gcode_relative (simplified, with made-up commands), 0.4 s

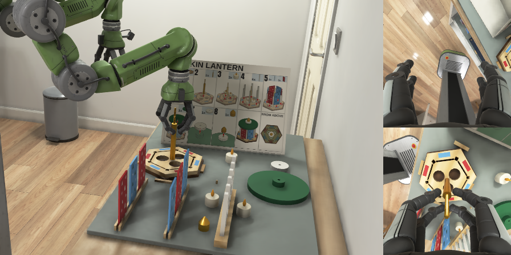R 409 -194 145, 0 0 -100, 97 -24 0, 21, tips 18 -18 147, 18 18 146, -18 12 144, -18 -11 144. L 345 171 221, 0 0 -100, 20 -98 0, 126, tips 18 74 147, 18 -74 147, -18 -74 147, -18 74 147. Base. Camera -198 -1298 657, 48 80 -37, 87 -49 7

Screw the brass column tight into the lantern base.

T1 G91 G1 X13.8 Y3.2 Z0.1 A0.1 B-0.3 C47.5 S28.5
T1 M100 (thumb) 0.0 -1.2 0.0
T1 M100 (index) 0.0 0.9 0.0
T1 M100 (middle) 0.0 5.0 1.1
T1 M100 (ring) 0.0 -5.2 1.3
